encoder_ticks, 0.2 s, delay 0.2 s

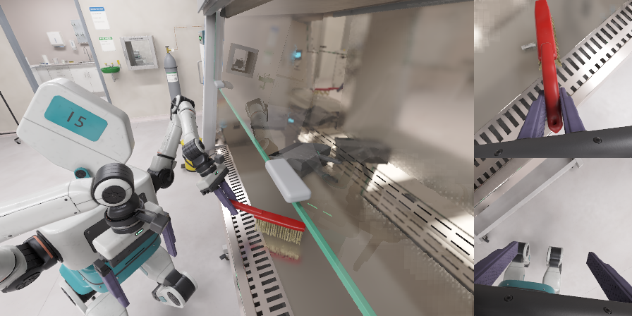R joints 147 18 -114 84 -38 95 -123, 396 -80 148, 0 0 -100, 0 -100 0, 128. L joints 4 140 24 132 -67 56 65, 413 264 80, 55 9 -83, 15 -99 -1, 23. Torso joints 92. Camera 756 -226 629, -48 72 -49, 84 53 -5
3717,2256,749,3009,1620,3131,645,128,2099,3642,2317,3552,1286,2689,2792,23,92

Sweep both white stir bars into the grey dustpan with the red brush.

3718,2257,749,3009,1620,3131,645,128,2127,3525,2265,3586,1202,2729,2756,0,92
